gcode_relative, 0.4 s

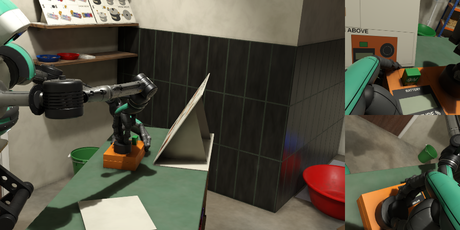R 474 45 101, 0 -2 -100, -49 87 -1, 27, tips 14 25 124, 24 66 126, 6 67 125, -10 40 57, -21 40 52. L 499 146 42, -15 -75 -64, -98 20 -2, 96, tips 16 15 121, 21 -107 124, 4 -105 126, -12 -105 123, -28 -98 106. Base. Camera 510 -1332 572, 9 96 -27, 100 -8 6

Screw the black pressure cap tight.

T1 G91 G1 X-0.5 Y0.8 Z-0.5 A0.2 B-0.1 C-40.8 S12.1
T1 M100 (ring) -0.7 1.9 -1.6
T1 M100 (little) -0.4 1.2 -0.7
T2 G91 G1 X0.0 Y0.0 Z0.0 A0.0 B0.0 C0.0 S91.7
